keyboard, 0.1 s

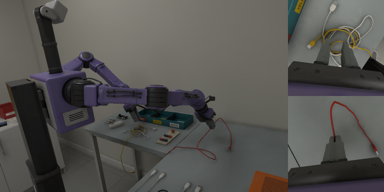R 324 497 1022, 45 88 17, 59 -14 -80, 2. L -103 486 1226, 33 94 -11, -34 0 -94, 28. Base. Camera 573, -3 26 96, 99 12 0

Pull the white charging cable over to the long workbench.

R> a3 f10 w5 x2
